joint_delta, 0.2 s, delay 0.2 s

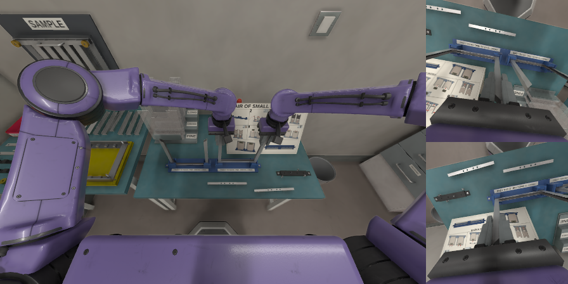R joints 140 37 30 112 -40 -68 63, 471 -219 955, 1 0 -100, 0 100 0, 14. L joints 121 5 57 89 -34 -76 88, 472 -31 957, 0 -1 -100, 0 100 -1, 14. Torso joints 744. Base. Head 0 55. Camera 122 0 1449, 57 0 -82, 0 -100 0

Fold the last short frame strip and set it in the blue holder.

R453475485497450564503486 L464471469488463547496486 B500500500 E500500
